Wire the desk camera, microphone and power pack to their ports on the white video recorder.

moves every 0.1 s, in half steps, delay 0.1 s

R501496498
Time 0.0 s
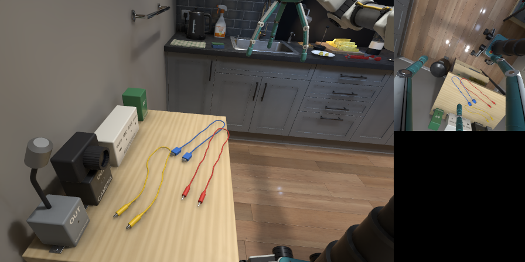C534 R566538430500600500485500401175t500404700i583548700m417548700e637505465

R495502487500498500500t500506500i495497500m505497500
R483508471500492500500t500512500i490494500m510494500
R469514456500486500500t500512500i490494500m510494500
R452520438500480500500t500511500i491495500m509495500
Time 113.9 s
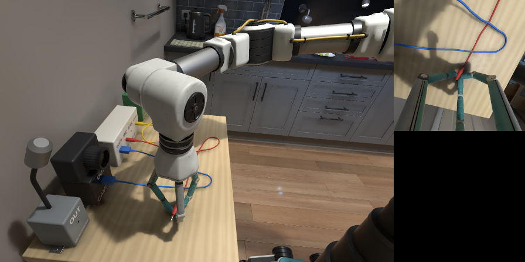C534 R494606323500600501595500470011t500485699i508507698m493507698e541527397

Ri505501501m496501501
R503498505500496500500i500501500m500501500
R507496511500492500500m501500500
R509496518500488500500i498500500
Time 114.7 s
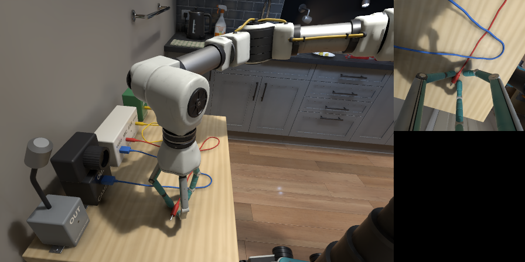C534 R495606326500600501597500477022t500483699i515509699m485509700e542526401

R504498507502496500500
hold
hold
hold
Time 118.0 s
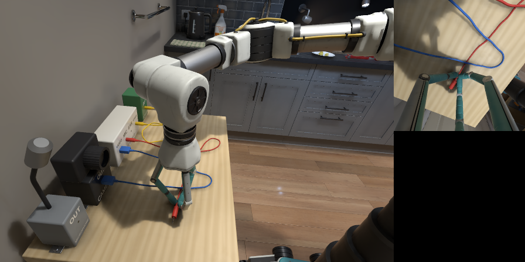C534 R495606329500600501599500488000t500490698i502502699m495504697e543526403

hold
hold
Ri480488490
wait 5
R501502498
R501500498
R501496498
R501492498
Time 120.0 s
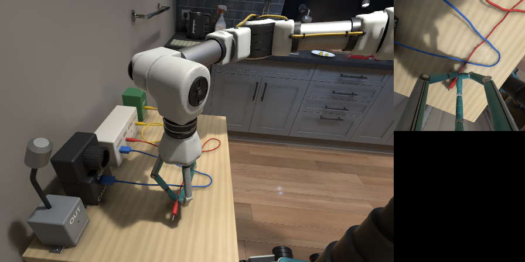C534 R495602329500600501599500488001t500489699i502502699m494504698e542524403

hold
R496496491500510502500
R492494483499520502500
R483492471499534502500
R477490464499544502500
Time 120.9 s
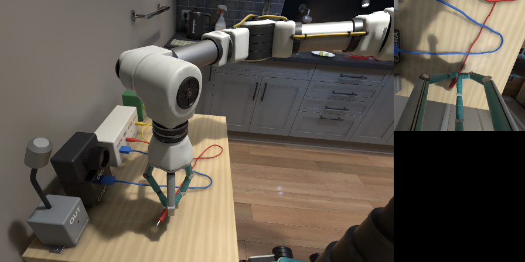C534 R490601322499600500590501457001t500489699i502502699m494504698e540524396

R470488460499556504500
R469488464497556505500
R467488467497556505500
R468490469497556505500
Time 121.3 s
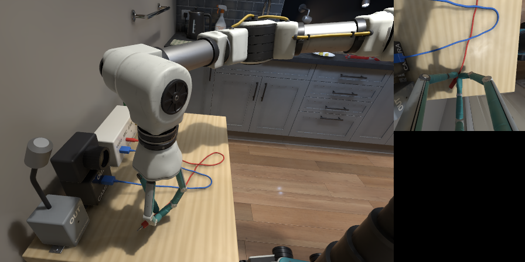C534 R485599316497600500572502430001t500489699i502502700m494504698e538523389

R466490471497556505500
R465490474497556503500
R462488478497556503500
R460488481499556502500
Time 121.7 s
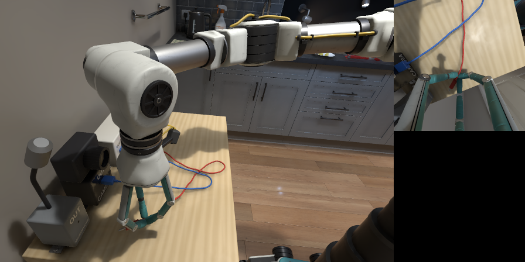C534 R478597311495600500545502411001t500489699i502502699m494504698e536523382

R459490483499556504500
R459490483499556504500
R455492486497548505500
R453494491497540505500
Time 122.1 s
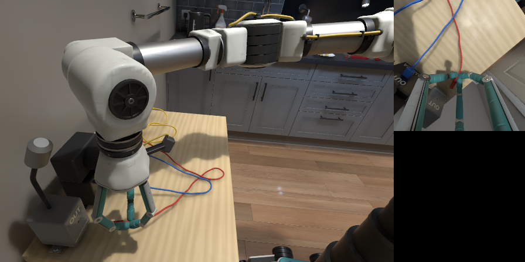C534 R471596308493600501513501401001t500489699i502502700m494504698e535521375

R457496494499524502500
R468498495500512502500
R479498497500504502500
R489498498
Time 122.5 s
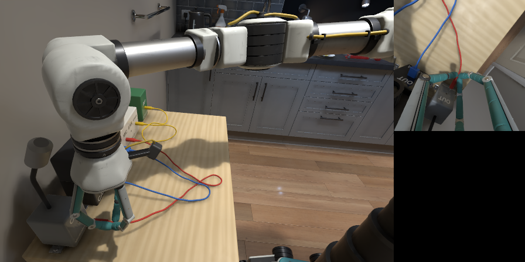C534 R464596307493600501496500400001t500489699i502502700m494504698e535520367

hold
hold
R501498498
hold
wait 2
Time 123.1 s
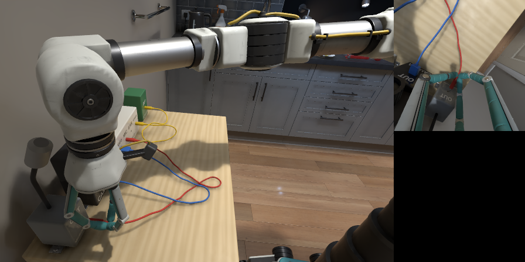C534 R462596307492600501495500400001t500489699i502502700m494504698e535520366

R500500498500504500500
R497502497500506500500
R495502497500508500500
R495502495500508500500
R495502497
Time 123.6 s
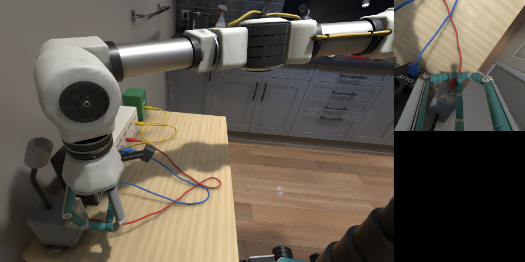C534 R461596307492600501492500400001t500489699i502502699m494504698e535520365

R495504497500504500500
hold
R498504499
R495500497
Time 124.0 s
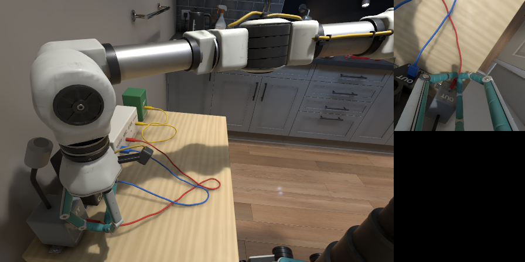C534 R460597307492600501489500401001t500489699i502502699m494504698e535520363

R493500498
R493496498
Rt500508497i489493495m506496497
Rt500510497i487492494m508495497
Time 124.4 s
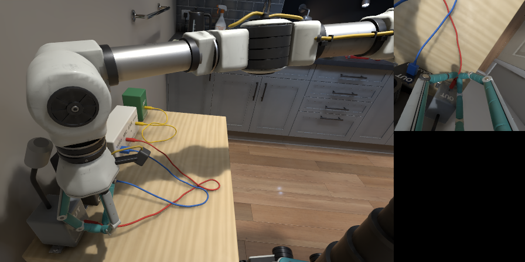C534 R459597307492600501490500401001t500489699i502502700m495504698e535520361

Rt500512496i485491493m510493496
Rt500513496i483490492m512492495
Rt500515494i480488490m514491493
Rt500516494i478487489m516490493
hold
R498496500499500502500t500524489i469482481m525484486
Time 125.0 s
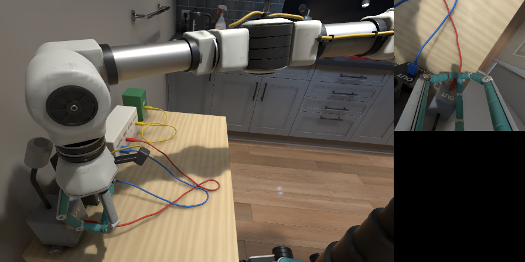C534 R459597307492600501490500401000t500490699i502502699m495504697e535520361

R496494501499500504500t500530486i463478476m532481481
R494492501499500506500t500530486i462478476m532481481
R492492502502500508500
R490494502502500508500
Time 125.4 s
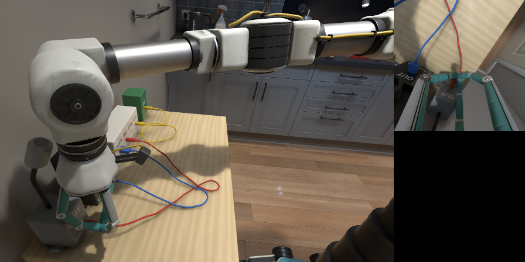C534 R458597307490600500490499401000t500490699i502501699m496503696e535520362

R490496502i462478475
R488496503500500508500
R488496503501500512500
R488498501502502516500
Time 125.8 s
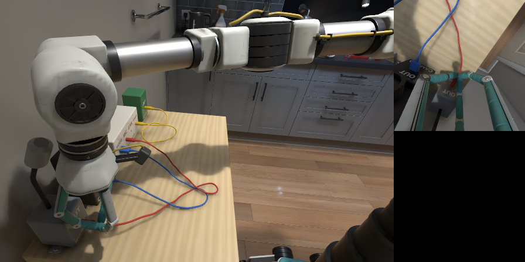C534 R457596307487599501490499401000t500490699i502501699m497503696e535520363

R484498504502502516500
R484498502501500514500
hold
hold
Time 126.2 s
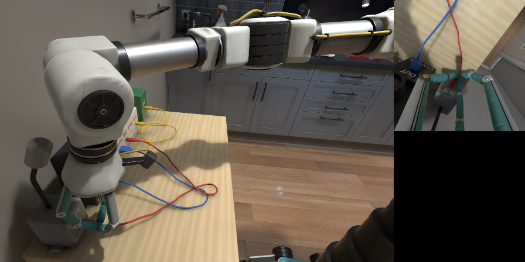C534 R457596307480598502490499401000t500490698i502501699m499503696e535520367

hold
hold
R487496505i461478475
R487496507
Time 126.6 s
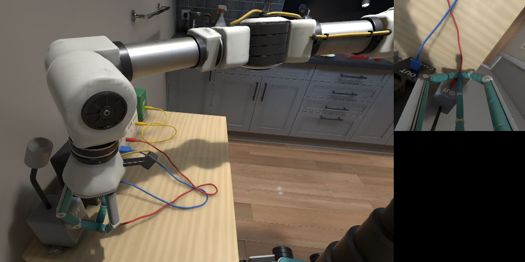C534 R457596307480598501490499400000t500490699i503501699m499503695e535520368

hold
R483498506
R481498507
R483498504
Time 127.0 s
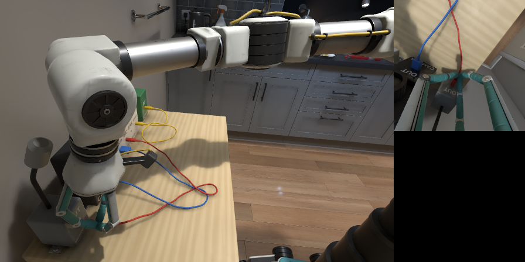C534 R456596307479598501490499401000t500490699i503501699m498503695e535520368

hold
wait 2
R494496499
R501498498
R503498497
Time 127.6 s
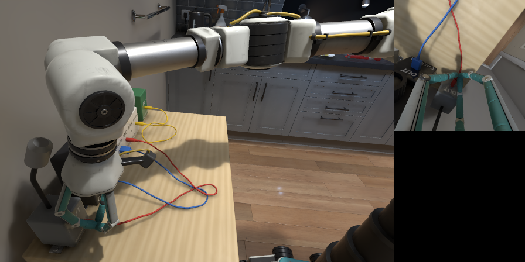C534 R456596307479598501490499401000t500490699i503501699m498503695e535520368

R505498497m528482483
Rt500521491i473485484m520487490
R501496498t500505497i495498495m502498499
Rt500494501i511507500m489505504
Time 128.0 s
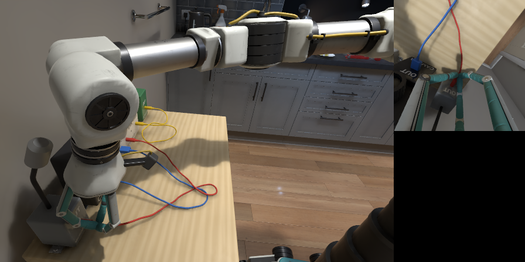C534 R456596307478598502490499401000t500490699i502501699m498502696e535520369

Rt500493501i514508500m487507504
Rt500492502i514508502m488506504
Rt500497501i505503501m496502501
hold
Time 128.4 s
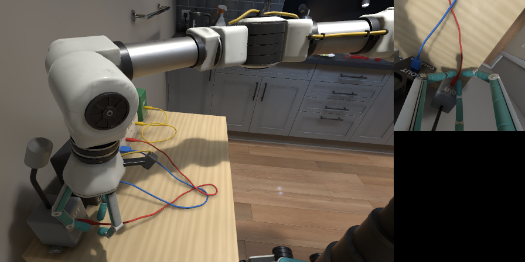C534 R456596307478598502490499401022t500482700i515509699m485509700e535520369

Ri498499500
R505500497
R507498494
R509498494
R511496493
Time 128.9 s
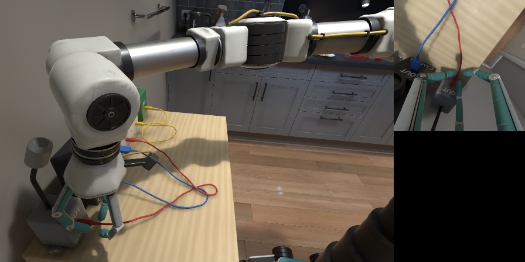C534 R457596307478598502490499401023t500482700i515509700m485509700e535520369

R511488495
R514476497
R520460497
R532450496t500499500i502501500m498501500
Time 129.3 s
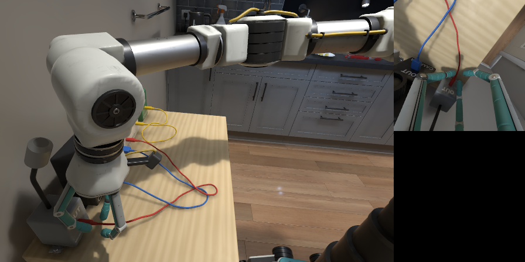C534 R458594306478598502490499401023t500482700i515509700m485509700e535519370

R558444492t500493500i507504500m494504500
R586442491t500489500i510505500m491505500
R605444491
R613444491i504502500
